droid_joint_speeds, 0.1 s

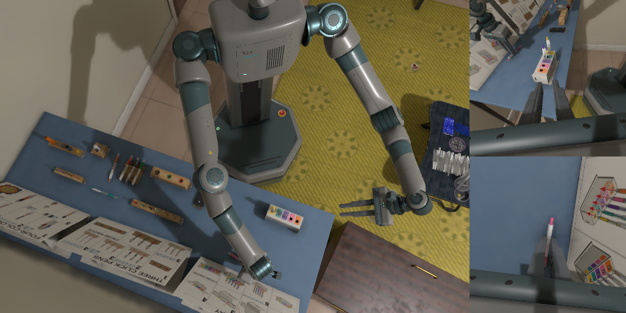R joints 77 8 -111 31 -83 79 -23, 751 -237 14, -16 -16 -97, 72 -69 0, 9. L joints 49 26 -25 65 94 -102 99, 666 161 177, -21 -79 -58, -97 26 0, 20. Torso joints 764. Base. Camera 847 -243 1552, -33 4 -94, 23 97 -4

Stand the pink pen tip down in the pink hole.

[0.07, 0.05, 0.00, 0.14, 0.00, 0.03, 0.07, 1.00, 0.00, 0.00, 0.00, 0.00, 0.00, 0.00, 0.00, 0.84, 0.000, 0.000, 0.000, 0.00]
